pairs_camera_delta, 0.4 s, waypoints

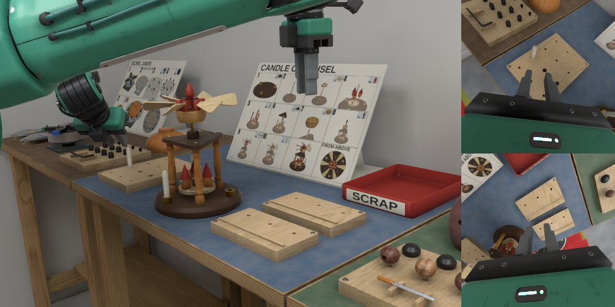R 139 -121 897, 6 97 24, 32 21 -92, 22. L -276 -30 1192, 17 45 88, 98 -1 -18, 24. Base. Camera 362, -6 -97 -24

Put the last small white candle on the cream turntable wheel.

R: position x=+0 y=+0 z=+0 | L: position x=+1 y=+30 z=+86 rotation rx=+0.8 ry=-3.6 rz=-1.0 | base forward=+0 left=+0 turn_left=+0.0
